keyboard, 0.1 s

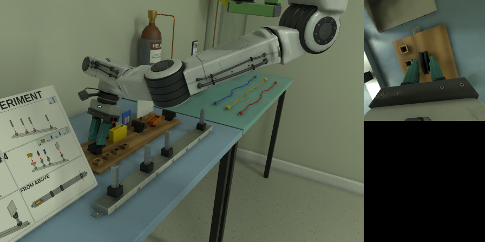R -236 480 978, -20 94 -28, -82 0 58, 29. Base. Camera 541, 3 37 93, 100 -8 0

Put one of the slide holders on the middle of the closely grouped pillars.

> f2 x21
